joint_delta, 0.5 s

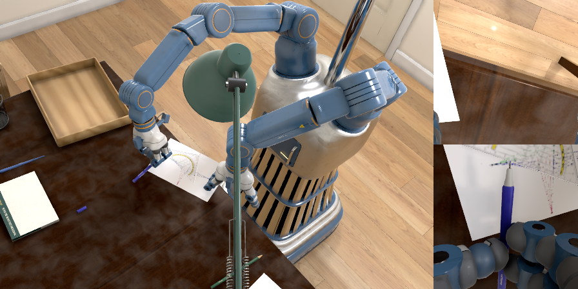R joints 5 67 13 52 -15 68 -94, 620 -104 59, -9 32 -94, -19 93 33, 0, tips 0 -10 109, 15 10 111, -16 9 112. L joints 2 50 15 96 -46 52 -24, 501 110 43, -3 6 -100, -39 92 7, 115, tips 0 72 116, 15 -71 118, -15 -71 118. Torso joints 88. Camera 1138 578 1175, -48 -42 -77, -76 63 13

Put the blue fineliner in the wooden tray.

R552384422605553395766500t500504497i500498499m500497498 L499523486501489476516500t500500500i500501500m500499499
